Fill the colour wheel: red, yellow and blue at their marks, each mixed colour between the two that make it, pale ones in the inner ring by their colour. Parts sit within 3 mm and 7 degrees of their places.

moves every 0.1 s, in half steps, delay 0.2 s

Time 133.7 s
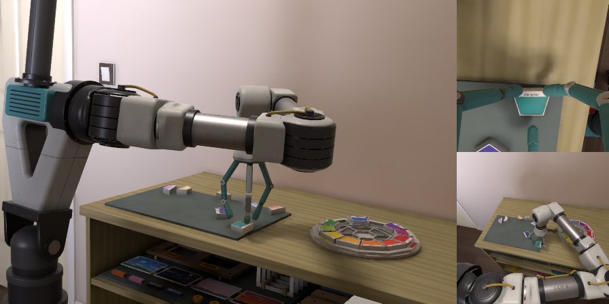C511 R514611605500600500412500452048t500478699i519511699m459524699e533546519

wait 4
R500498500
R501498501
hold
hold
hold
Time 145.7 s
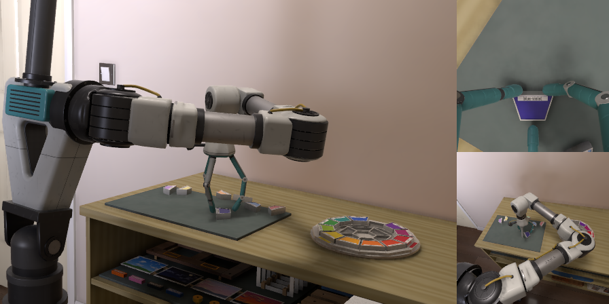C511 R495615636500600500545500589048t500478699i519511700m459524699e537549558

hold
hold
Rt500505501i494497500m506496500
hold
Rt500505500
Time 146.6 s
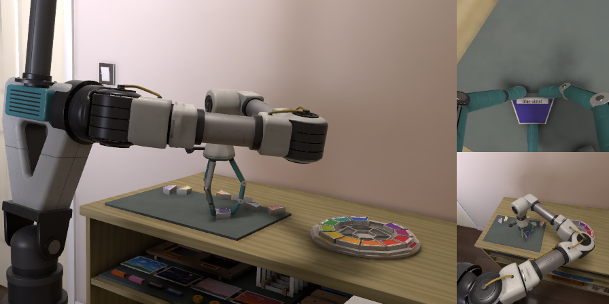C511 R495616636500600500545500589037t500483700i514508700m463521700e537550558

Rt500504498i496499498m508496499
Rt500504498m508495499
Rt500503498
Rt500501499i497501500m508494499
hold
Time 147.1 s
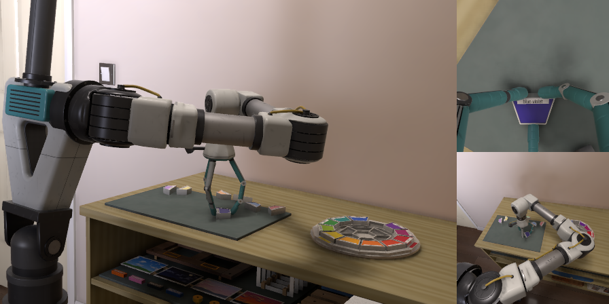C511 R495616636500600500545500589034t500486699i513507699m464521700e537550558

hold
R497478500
R499458499
R504442499
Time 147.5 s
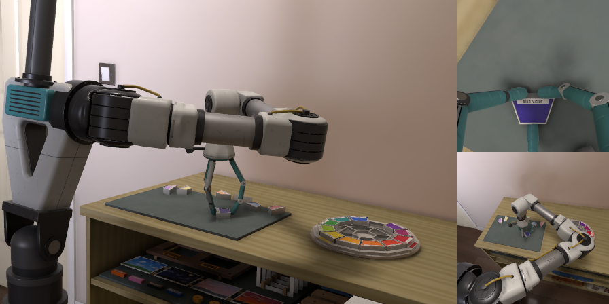C511 R495616636500600500545500589034t500485699i513507699m464521700e537550558

R511442497
R510456499
hold
hold
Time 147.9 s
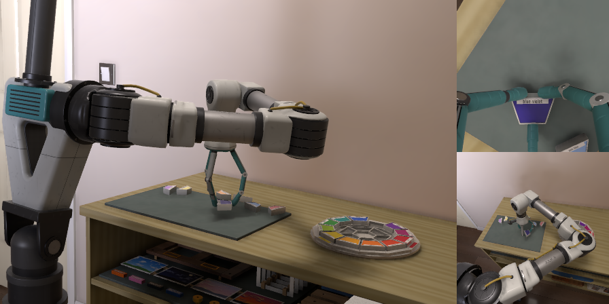C511 R496609636500600500545500589034t500485699i513507699m464521700e537547558

R497496500
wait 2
R504498499499504499500
R517498498499512499500
R543498495500528500500
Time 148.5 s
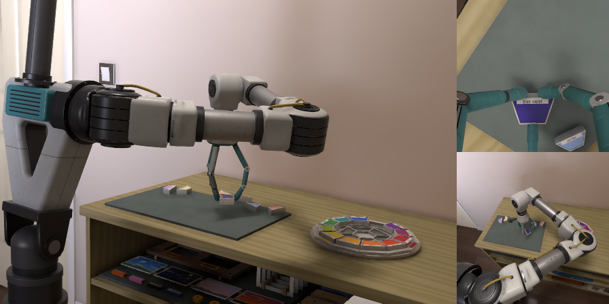C511 R497606636500600500545500589034t500485699i513507699m464521700e537546558

R574498493500546500500
R606498490500564500500e504494444
R632498487500578500500
R646496488501588499500
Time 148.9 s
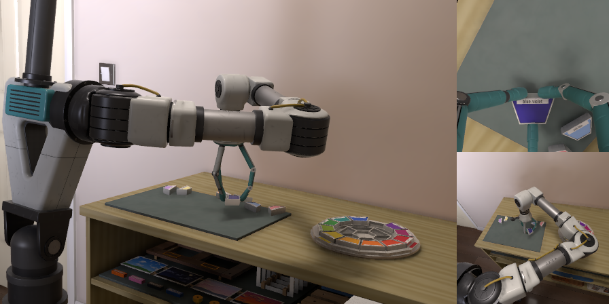C511 R503606635500600500556500583034t500485699i513507699m464521700e537546554

R650496486501592499500
R653496487500592497500
R655496485500592497500
R653496487500592497500
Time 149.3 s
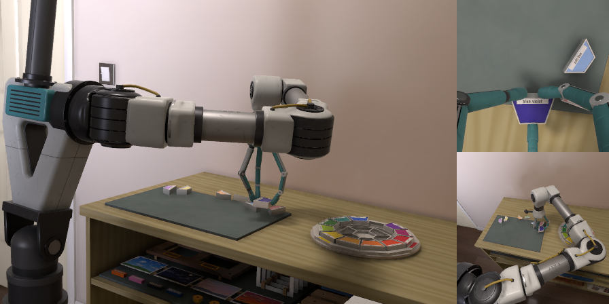C511 R529606633499600500591501542034t500485699i513507699m464521700e538545545

R653496487500594497500
R653496487500594497500
R653496487500594497500
R652498485500592497500
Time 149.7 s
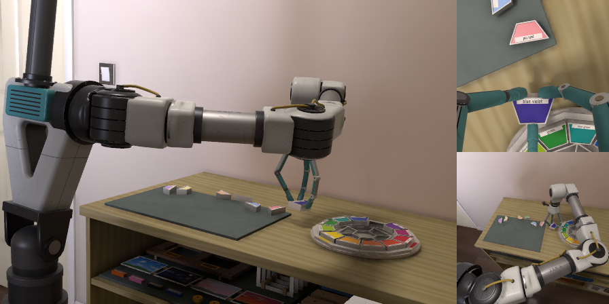C511 R552606631499600500600501496034t500485699i513507699m464521700e538545544

R652498485500592497500
R650502486500590497500
R643504488500586497500
R620508490500574497500
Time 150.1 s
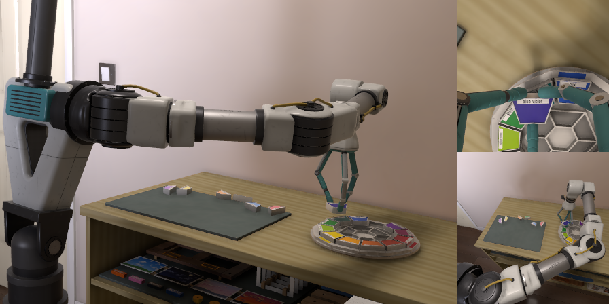C511 R582606629499600500580501439034t500485699i513507699m464521700e537544553

R592510492500558497500
R557508496500538497500
R528506498
hold
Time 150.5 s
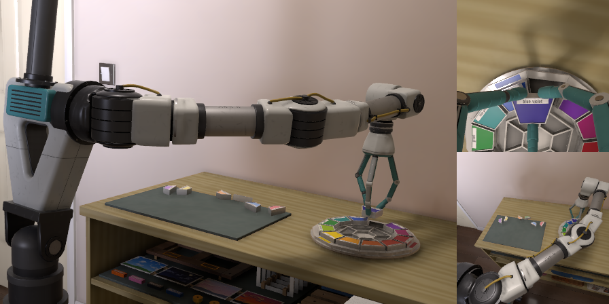C511 R600608627498600500551501414034t500485699i513507699m464521700e536542565

R499498499500502497500
hold
R493496498500500497500
hold
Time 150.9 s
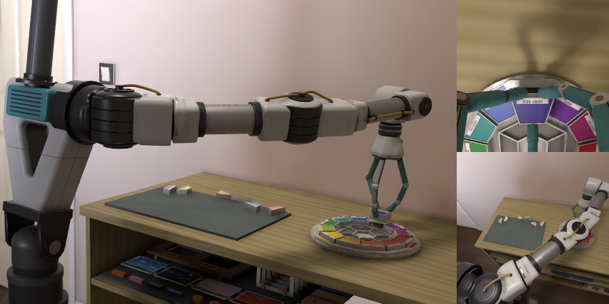C511 R605609627499600500543500410034t500485699i513507699m464521700e535541570

hold
R496496498
R496502498
R496508498
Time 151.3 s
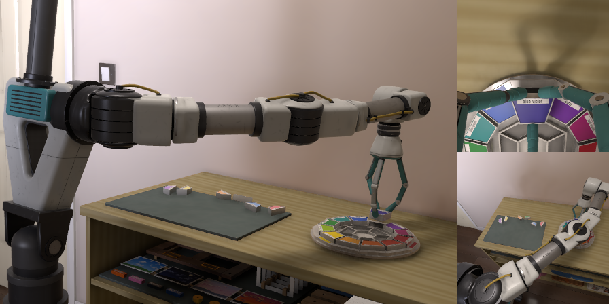C511 R605609627500600500543500410034t500485699i513507699m464521700e535542568

R493516498
R493524498
R494526497
R496522498
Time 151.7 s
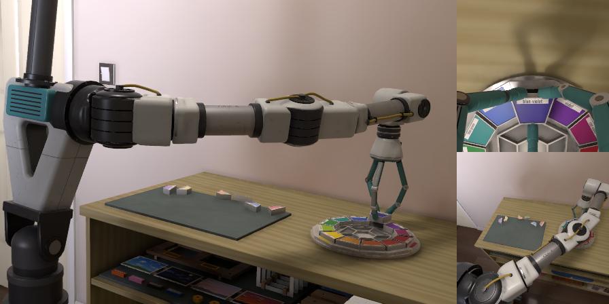C511 R605612627500600500544500410034t500485699i513507699m464521700e535543568

R496514498
hold
hold
hold
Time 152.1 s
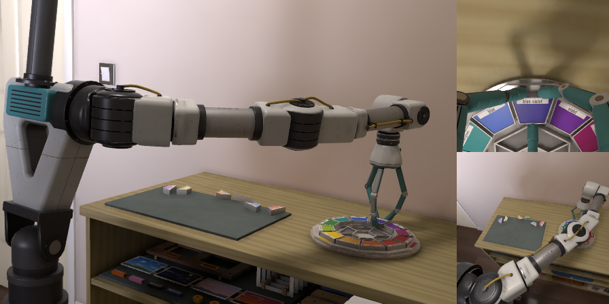C511 R605616627500600500543500410034t500485699i513507699m464521700e535544568

hold
hold
R494496497
R492496497
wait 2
